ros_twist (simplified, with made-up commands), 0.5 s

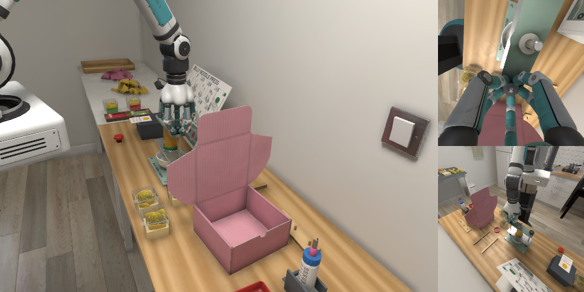R 536 48 201, 0 1 -100, 60 -80 -1, 24, tips 0 -20 146, 19 -7 145, 12 16 145, -12 16 145, -19 -7 146. Base. Camera 1 -688 606, 62 63 -46, 72 -69 3

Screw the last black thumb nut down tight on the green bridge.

twist: {linear: {x: 0.001, y: -0.001, z: 0.000}, angular: {x: -0.01, y: 0.01, z: -1.98}}
gripper: {position: 0.009}
thumb: {thumb_x: 0.000, thumb_y: 0.000, thumb_z: 0.000}
index: {index_x: 0.000, index_y: 0.000, index_z: 0.000}
middle: {middle_x: 0.000, middle_y: 0.000, middle_z: 0.000}
ring: {ring_x: 0.000, ring_y: 0.000, ring_z: 0.000}
little: {little_x: 0.000, little_y: 0.000, little_z: 0.000}
cmd_vel: {linear: {x: 0.000, y: 0.000}, angular: {z: 0.000}}
